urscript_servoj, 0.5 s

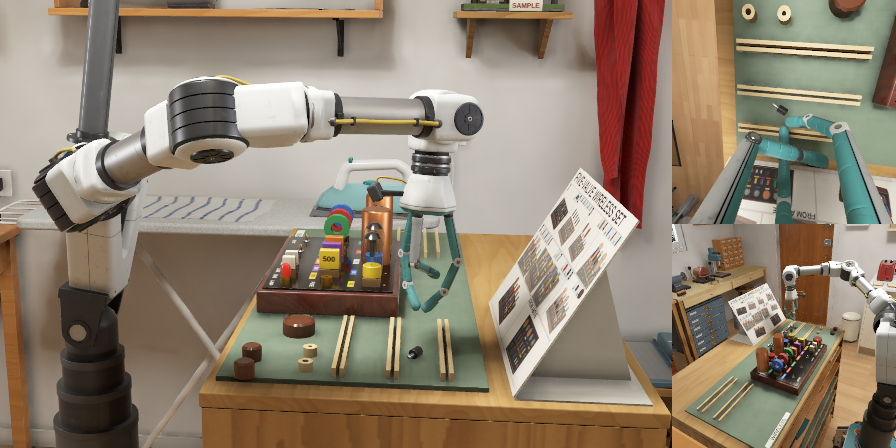R joints 130 40 -122 74 -68 92 143, 630 -266 93, -5 -10 -99, 43 90 -11, 34, tips 0 53 154, 7 5 200, -8 4 200. Torso joints 238. Base. Camera 610 -1575 527, -8 97 -23, 100 9 1
servoj([2.2715, 0.6911, -2.1353, 1.2934, -1.1875, 1.6037, 2.4879])
rq_move(205)
set_thumb([0.000, 0.053, 0.154])
set_index([0.007, 0.005, 0.200])
set_middle([-0.008, 0.004, 0.200])
set_torso([0.238])
set_base([0.000, 0.000, 0.0000])

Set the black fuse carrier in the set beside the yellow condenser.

servoj([2.2398, 0.5519, -2.1986, 1.2086, -1.2362, 1.7100, 2.5197])
rq_move(204)
set_base([0.000, 0.000, -0.0001])
